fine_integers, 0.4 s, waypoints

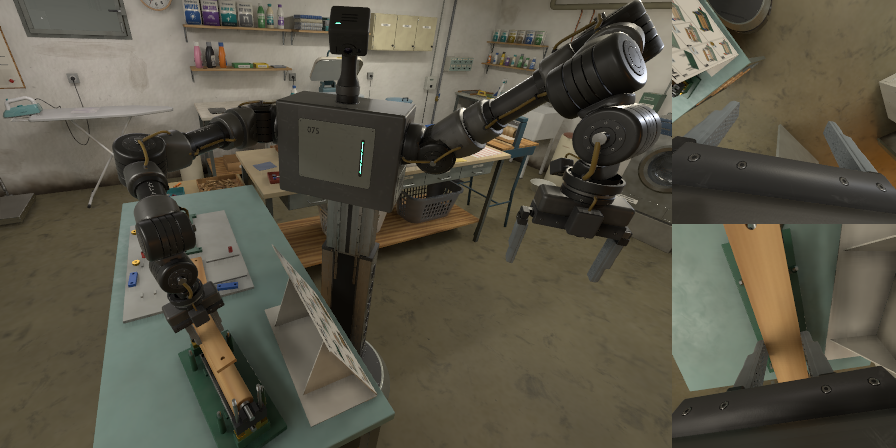R 548 -144 1038, -15 9 -98, -84 52 17, 43. L 428 486 1356, 0 0 -100, 0 100 0, 110. Base. Camera 946 292 1668, -81 -28 -52, -35 94 5
54830,-14442,103762,14853,-26636,-2350,4297,42787,48624,135630,2,-31405,16,11000,0,0,0

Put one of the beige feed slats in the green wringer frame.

60971,-13957,97160,14856,-26644,-2351,3038,42690,48571,135682,1,-31415,11,11000,-5,-3,-5
